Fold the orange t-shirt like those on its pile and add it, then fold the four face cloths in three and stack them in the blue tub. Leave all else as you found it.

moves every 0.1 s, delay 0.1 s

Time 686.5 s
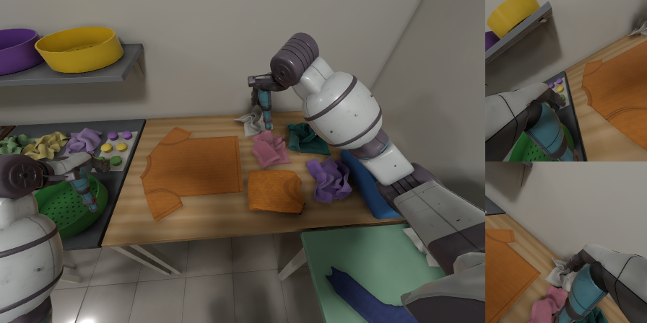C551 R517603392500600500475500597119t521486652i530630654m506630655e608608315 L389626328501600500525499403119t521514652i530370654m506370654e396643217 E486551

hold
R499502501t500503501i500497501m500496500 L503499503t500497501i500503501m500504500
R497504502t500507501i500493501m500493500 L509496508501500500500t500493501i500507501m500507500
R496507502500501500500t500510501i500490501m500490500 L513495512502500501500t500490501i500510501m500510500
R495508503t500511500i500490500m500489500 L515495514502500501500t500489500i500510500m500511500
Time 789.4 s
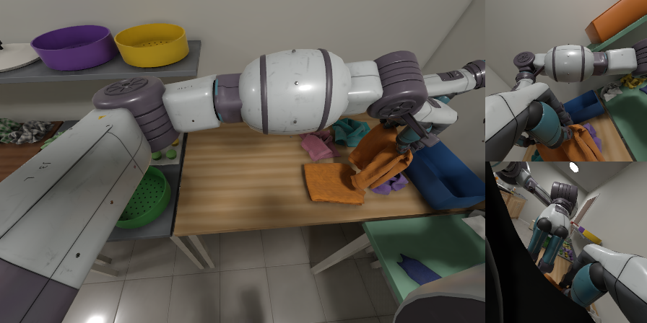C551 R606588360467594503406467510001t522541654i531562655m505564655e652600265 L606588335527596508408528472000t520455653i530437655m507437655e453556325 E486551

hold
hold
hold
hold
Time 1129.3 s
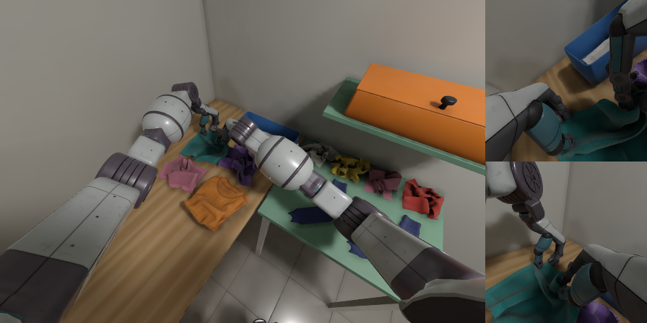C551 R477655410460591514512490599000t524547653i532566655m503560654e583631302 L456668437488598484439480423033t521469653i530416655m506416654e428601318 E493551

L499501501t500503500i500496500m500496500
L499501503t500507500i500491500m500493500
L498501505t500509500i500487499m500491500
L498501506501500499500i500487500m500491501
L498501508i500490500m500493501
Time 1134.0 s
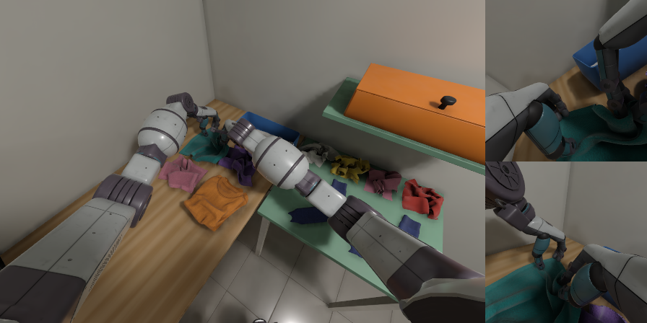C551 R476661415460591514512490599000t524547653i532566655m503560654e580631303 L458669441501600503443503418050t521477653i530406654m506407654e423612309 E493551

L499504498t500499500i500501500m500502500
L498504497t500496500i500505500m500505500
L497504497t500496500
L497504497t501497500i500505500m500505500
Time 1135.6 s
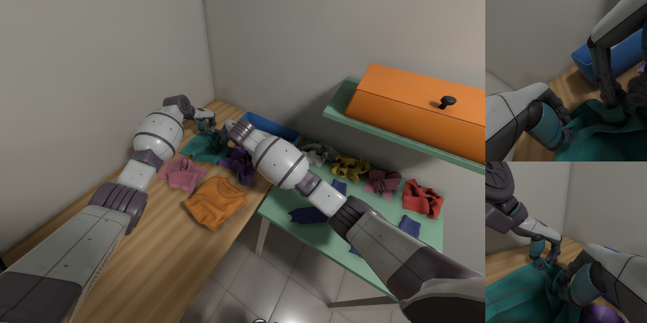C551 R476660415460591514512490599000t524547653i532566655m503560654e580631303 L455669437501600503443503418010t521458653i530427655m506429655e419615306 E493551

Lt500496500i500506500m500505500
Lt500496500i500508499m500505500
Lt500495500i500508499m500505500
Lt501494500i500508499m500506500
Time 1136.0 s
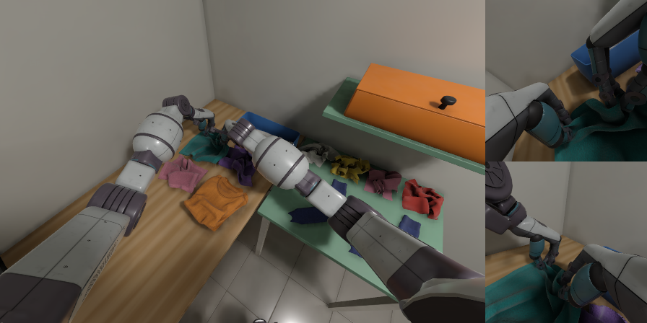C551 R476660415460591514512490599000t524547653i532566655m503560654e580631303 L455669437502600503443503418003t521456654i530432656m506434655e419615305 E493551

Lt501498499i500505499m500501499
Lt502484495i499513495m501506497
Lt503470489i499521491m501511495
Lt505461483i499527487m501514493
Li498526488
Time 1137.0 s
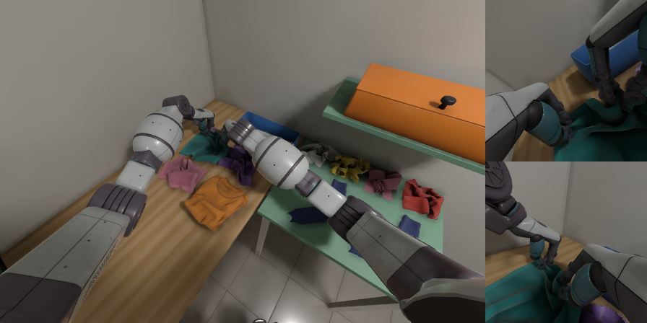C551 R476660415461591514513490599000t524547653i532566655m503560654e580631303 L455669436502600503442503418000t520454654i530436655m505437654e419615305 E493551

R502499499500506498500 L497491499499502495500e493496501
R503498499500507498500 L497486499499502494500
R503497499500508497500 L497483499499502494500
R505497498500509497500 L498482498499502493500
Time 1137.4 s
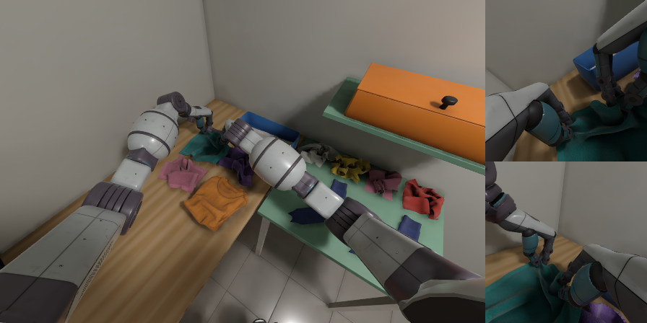C551 R478659414465592518522490597000t524547653i532566655m503561654e577633302 L454663436510600501440507420000t520454654i530435655m505437654e417614305 E493551

R505495498501510497500e492502500 L498481498498502492500
R505493498501511496500 L497478499498503491500
R505489498500512495500 L498474500498504490500m502512494
R506487498500514495500 L498472500498504489500
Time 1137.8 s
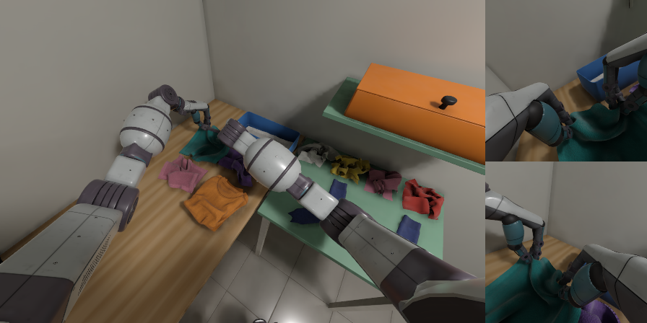C551 R480656414473593523536487592000t524547653i532566655m503561654e573633302 L454653435522598499438513423000t520454654i530435655m505437654e415611307 E493551

R507484499500515495500 L499470499499504489500
R508482498500516494500 L500467499501503491500
R509477498501516494500e481494511 L502464499504501493500
R509474498502514493500e486492512 L505462499506500494500
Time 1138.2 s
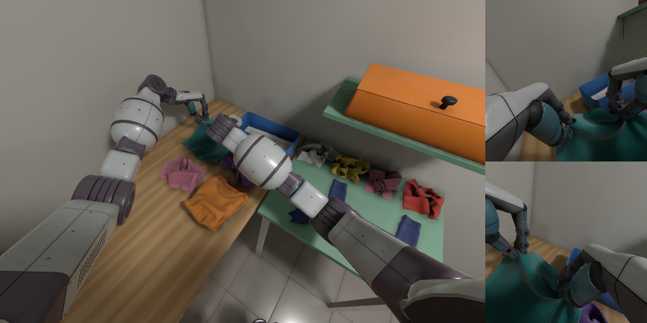C551 R484648413485594529555484582000t523547653i532566655m503561654e565633305 L455639435535594500437523425000t521454654i530435655m505437654e413609308 E493551

R510469498504510493500e492491512 L508462498506500494500
R510460498506505493500e499489512 L511461498506500494500
R511453498508502492500e506487514 L513463498506500494500
R511449498508501492500e509485515 L514466498506501494500
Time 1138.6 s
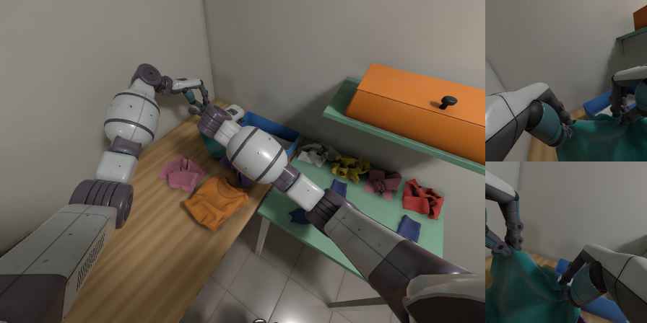C551 R489632413497592538560471574000t523548653i532566655m503561654e565628310 L459623434542590508440535428000t521454654i530435655m505437655e413611306 E493551

R512453498507500493500e510486514 L515469498505501495500
R514458499506500494500e512487511 L515470498504500496500
R516465498505500495500e513489508 L516474497503500497500
R518469498504500497500e514490507 L517477497503500497500
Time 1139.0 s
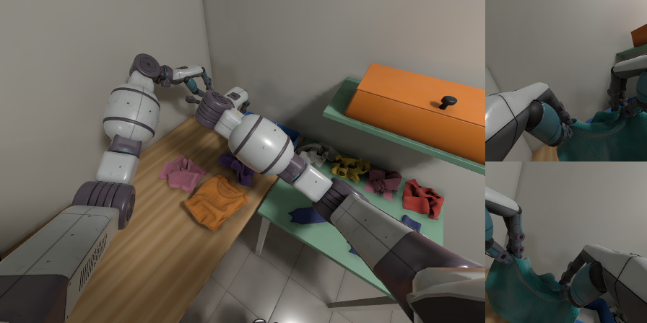C551 R495614412505588547557459571000t523548653i532566655m503561654e570623315 L465610434547587514442542431000t521454653i530435655m505437655e414612306 E493551

R519473497503500497500e515492505 L517479497503500497500
R518477497503500497500e515493504 L516483498503500498500e502500501
R517479498503500498500e514493503 L514484498502500498500e494496501
R516483498502500498500e513494502 L513486498502500498500e491495500
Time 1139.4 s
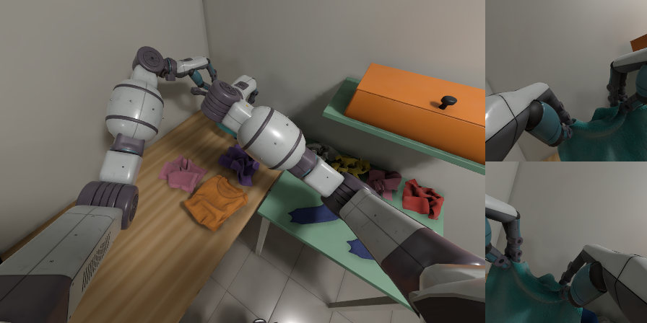C551 R503603411508586551556454569000t523548653i532566655m503561654e576620316 L472602433550585517443547432000t521454653i530435655m505437655e414611306 E493551

R515486497502500498500e513495501 L512489498e495497500
R513487497502500498500 L512490498501500498500
R512489498 L509491498501500498500
L505496499
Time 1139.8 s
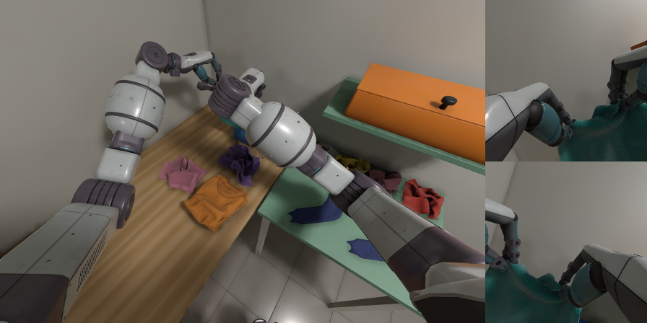C551 R509597410510584553554451568000t523548653i532566655m503561654e581618317 L477597432552584519444549433000t521454653i530435655m505437655e414611307 E493551

hold
hold
hold
hold
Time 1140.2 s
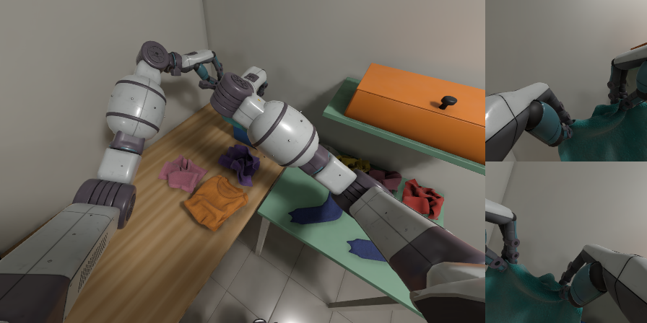C551 R509597410510584553554451568000t523548653i532566655m503561654e581618317 L478597432552583519445550433000t521454653i530435655m505437655e414611306 E493551

R501500500
hold
hold
hold
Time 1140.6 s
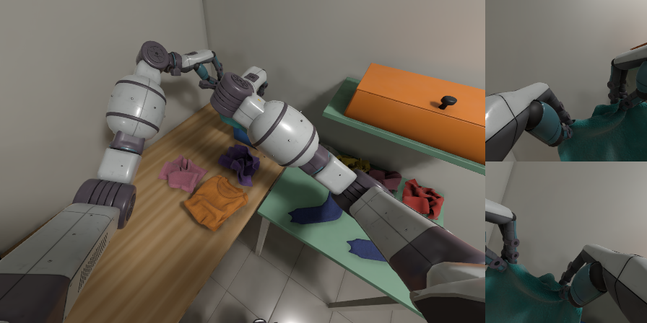C551 R509597410510584553554451568000t523548653i532566655m503561654e581618317 L477597432552583519445550433000t521454653i530435655m505437655e414611307 E493551

hold
hold
hold
hold
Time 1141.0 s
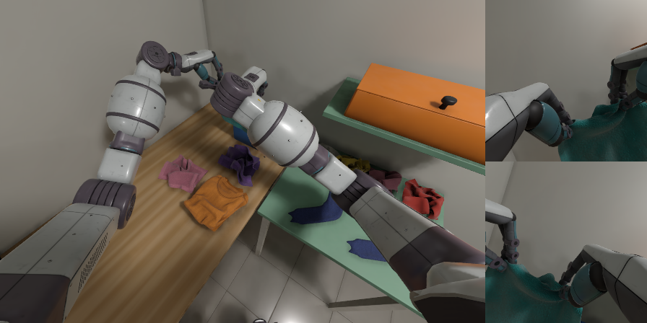C551 R509597410510584553554451568000t523548653i532566655m503561654e581618317 L477597432552583519445550433000t521454653i530435655m505437655e414611307 E493551

hold
hold
hold
hold
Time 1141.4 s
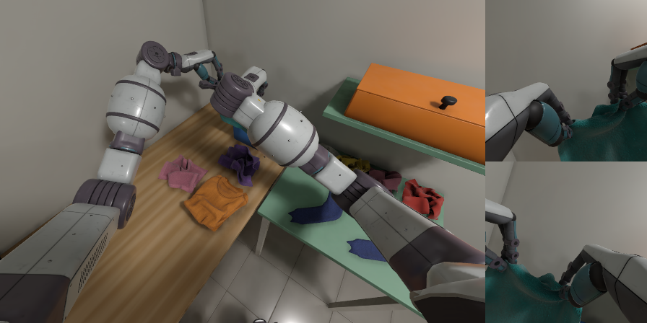C551 R509597410510584553554451568000t523548653i532566655m503561654e581618317 L477597432552583519445550433000t521454653i530435655m505437655e414611307 E493551

hold
hold
hold
hold
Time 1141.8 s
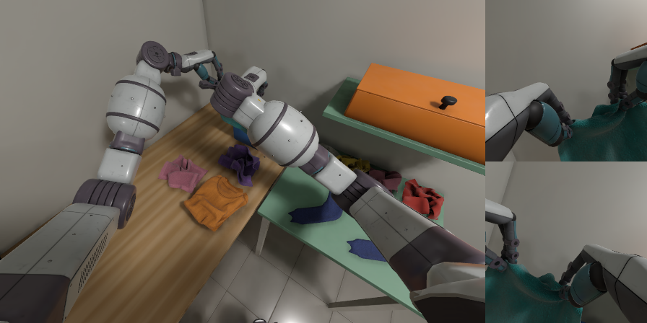C551 R509597410510584553554451568000t523548653i532566655m503561654e581618317 L477597432552583519445550433000t521454653i530435655m505437655e414611307 E493551

hold
hold
hold
hold
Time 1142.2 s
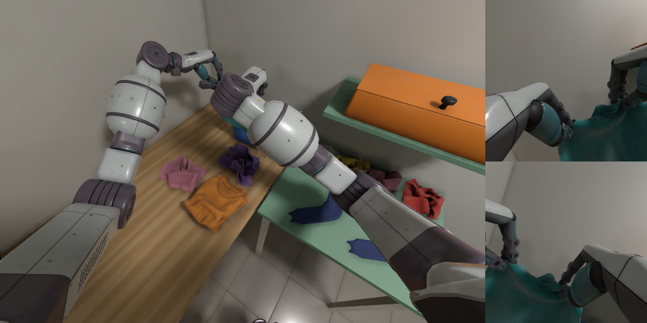C551 R509597410510584553554451568000t523548653i532566655m503561654e581618317 L477597432552583519445550433000t521454653i530435655m505437655e414611307 E493551

hold
hold
hold
hold
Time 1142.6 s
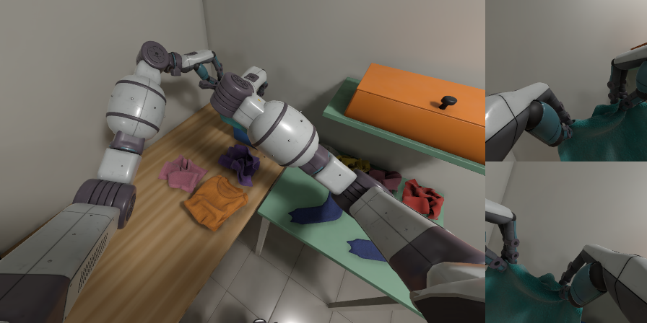C551 R509597410510584553554451568000t523548653i532566655m503561654e581618317 L477597432552583519445550433000t521454653i530435655m505437655e414611307 E493551

hold
hold
hold
hold
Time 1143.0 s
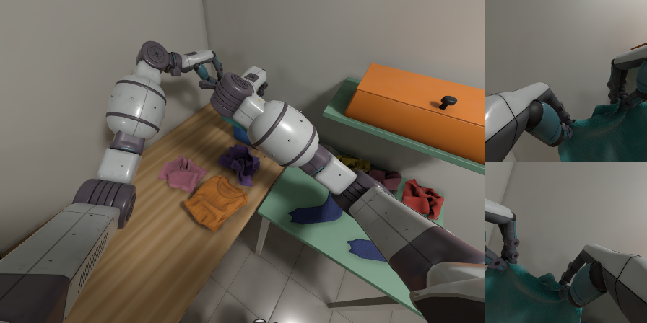C551 R509597410510584553554451568000t523548653i532566655m503561654e581618317 L477597432552583519445550433000t521454653i530435655m505437655e414611307 E493551

hold
hold
hold
hold
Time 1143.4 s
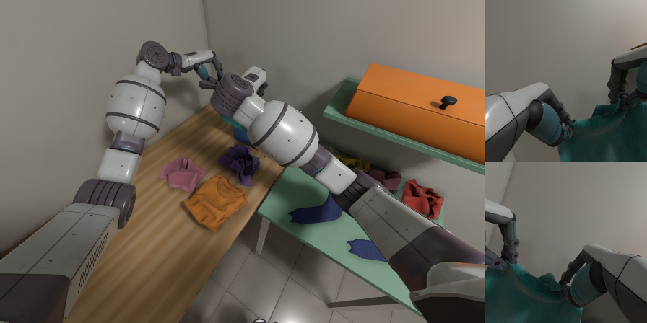C551 R509597410510584553554451568000t523548653i532566655m503561654e581618317 L477597432552583519445550433000t521454653i530435655m505437655e414611307 E493551

hold
hold
hold
hold
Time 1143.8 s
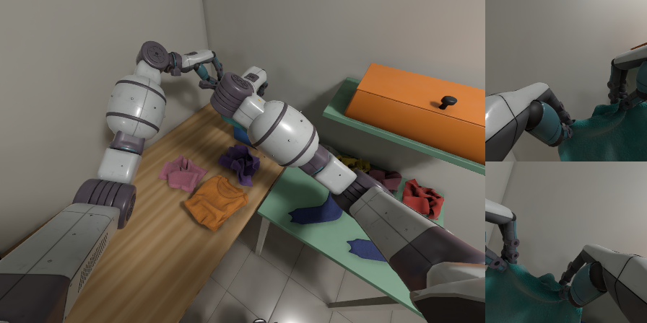C551 R509597410510584553554451568000t523548653i532566655m503561654e581618317 L477597432552583519445550433000t521454653i530435655m505437655e414611307 E493551

R503498500 L503498499
R507496499500501499500 L507497498
R511494499 L510496497501501500500
R513494499500501499500 L511496497
R515495499 L513496497500500499500
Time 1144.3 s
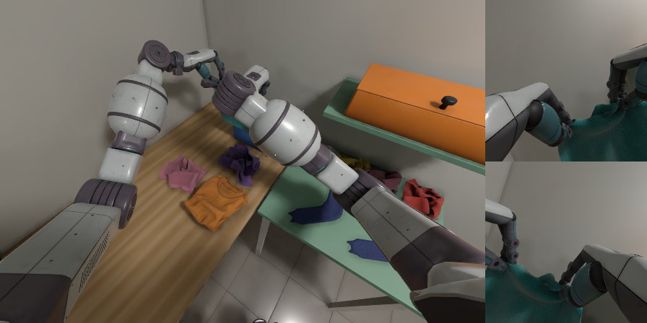C551 R513595410511584553555450567000t523548653i532566655m503561654e584617317 L480596431552583519444550434000t521454653i530435655m505437655e415611307 E493551

R516496498500501498500 L515497497500500499500e498499500
R518496498e516495499 L517498497500500499500e493496501
R520495499499501498500 L518497497e496497501
R522497499499501498500 L520499497500501499500
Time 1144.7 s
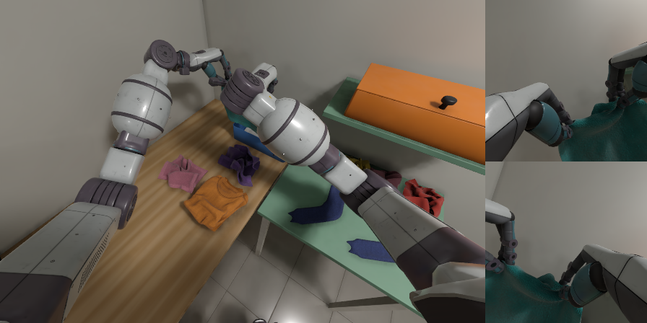C551 R520593409514584553554449567000t523548653i532566655m503561654e590615316 L487594430553583519445550434000t521454653i530435655m505437655e414610307 E493551

R523499499499501498500 L521500497501501498500
R524501500 L521502498e502500500
R522502500501500499500 L519504499e495496501
R519504499 L516504500e497497501
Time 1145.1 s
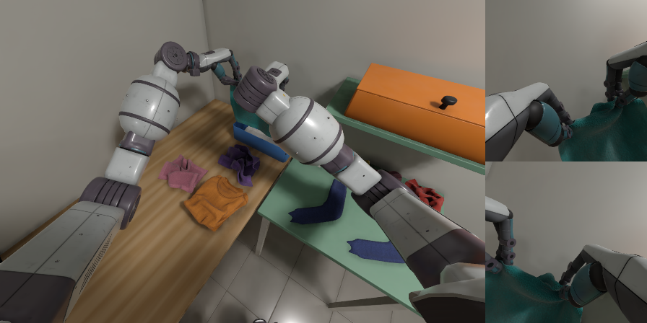C551 R530593409516584552554449567000t523548653i532566655m503561654e597615313 L496595429554582519445552435000t521454653i530435655m505437655e415610308 E493551

R516507499 L515507499501500499500
R515506500500501499500 L513506500
R513506500 L511506501
R510506500501500499500 L509506501e502499501
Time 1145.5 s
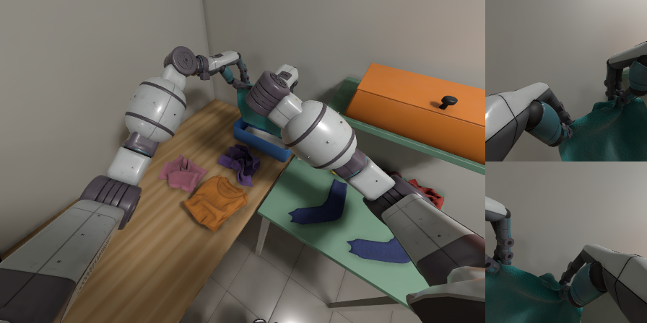C551 R537595409517583552554448566000t523548653i532567655m503561654e603615309 L502597429555581520445553435000t521454653i530435655m505437655e417611308 E493551

R508505500 L507505501e497497501
R504503500 L503502500
hold
R500500500 L500500500
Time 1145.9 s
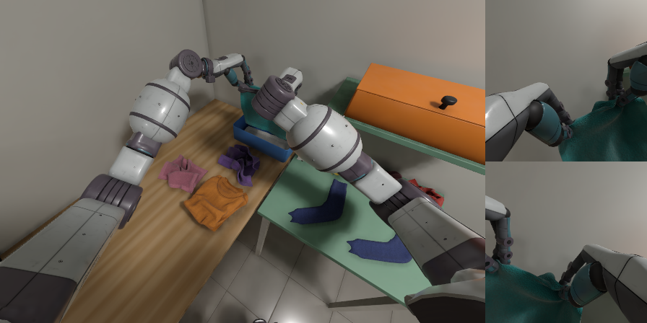C551 R539597409517583553553447566000t523548653i532567655m503561654e605616307 L505599429555581520445553435000t521454653i530435655m505437655e417611308 E493551

hold
hold
hold
hold
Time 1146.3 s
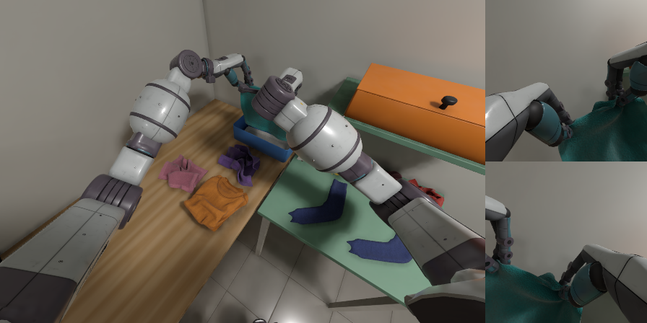C551 R539597409517583553553447566000t523548653i532567655m503561654e605616307 L505599429555581520445553435000t521454653i530435655m505437655e417610308 E493551

hold
hold
hold
hold
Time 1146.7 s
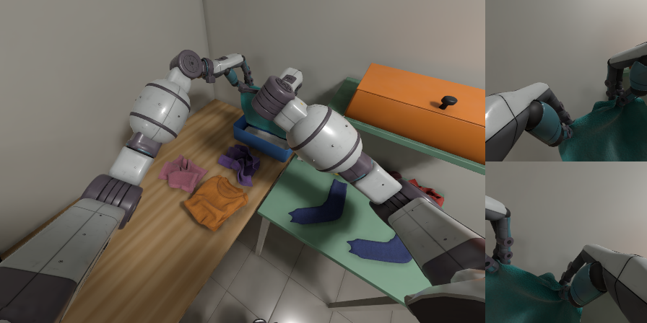C551 R539597409517583553553447566000t523548653i532567655m503561654e605616307 L505599429555581520445553435000t521454653i530435655m505437655e417610308 E493551

hold
hold
hold
hold
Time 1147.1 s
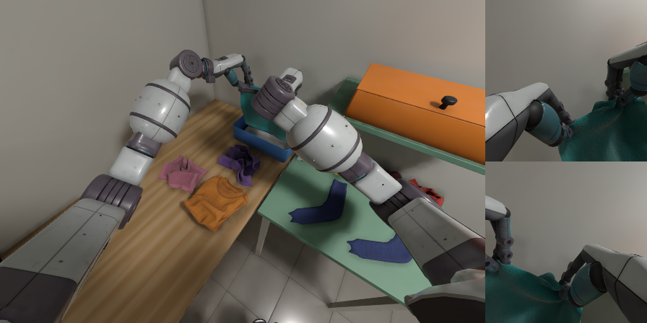C551 R539597409517583553553447566000t523548653i532567655m503561654e605616307 L505599429555581520445553435000t521454653i530435655m505437655e417610308 E493551

hold
hold
hold
hold
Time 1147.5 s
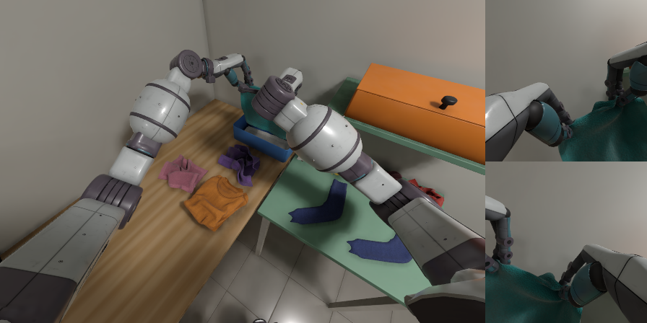C551 R539597409517583553553447566000t523548653i532567655m503561654e605616307 L505599429555581520445553435000t521454653i530435655m505437655e417610308 E493551

hold
hold
hold
hold
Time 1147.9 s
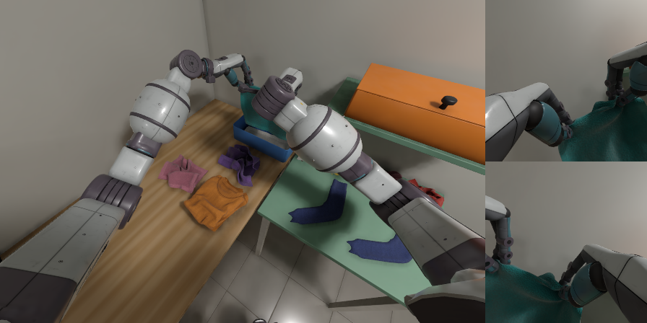C551 R539597409517583553553447566000t523548653i532567655m503561654e605616307 L505599429555581520445553435000t521454653i530435655m505437655e417610308 E493551

hold
hold
hold
hold
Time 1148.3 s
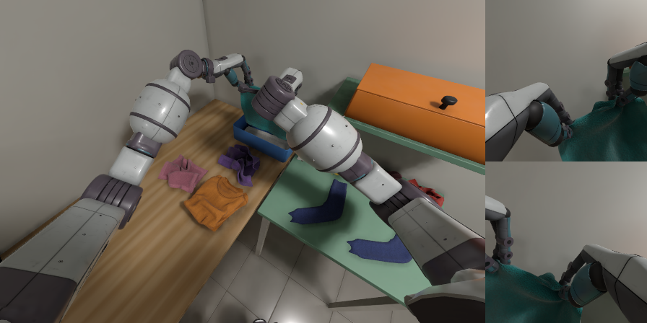C551 R539597409517583553553447566000t523548653i532567655m503561654e605616307 L505599429555581520445553435000t521454653i530435655m505437655e417610308 E493551

hold
hold
hold
hold
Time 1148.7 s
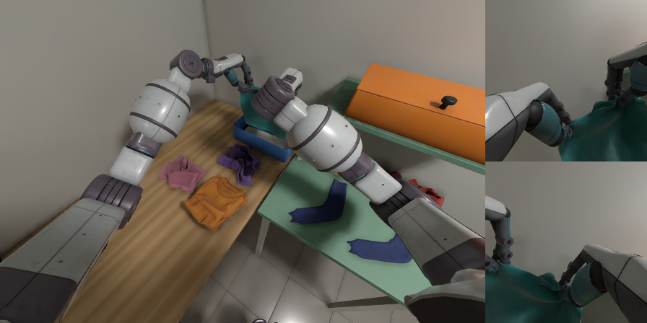C551 R539597409517583553553447566000t523548653i532567655m503561654e605616307 L505599429555581520445553435000t521454653i530435655m505437655e417610308 E493551

hold
hold
hold
hold
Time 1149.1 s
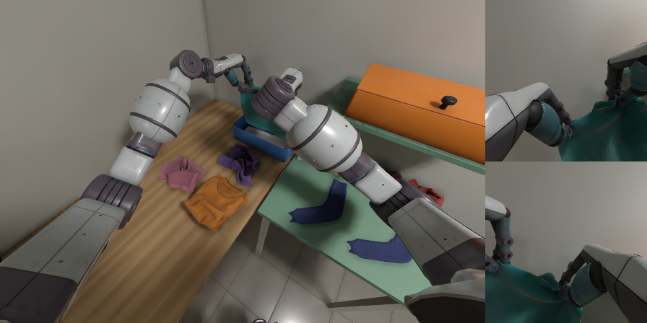C551 R539597409517583553553447566000t523548653i532567655m503561654e605616307 L505599429555581520445553435000t521454653i530435655m505437655e417610308 E493551

hold
hold
hold
hold
